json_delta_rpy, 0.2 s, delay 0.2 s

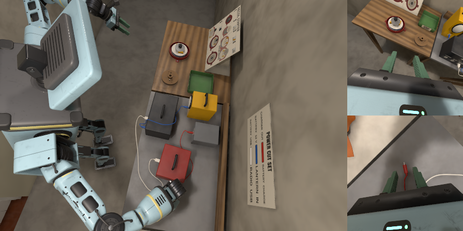R 402 -550 859, -40 -29 -87, -58 81 0, 40. L 438 418 1089, 70 -14 -70, -20 -98 0, 45. Base. Camera 378 -464 1912, 20 34 -92, 96 -27 11

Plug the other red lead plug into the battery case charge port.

{"right": {"position": {"x": -2.2, "y": -2.9, "z": -6.1}, "grip": 0.20}}
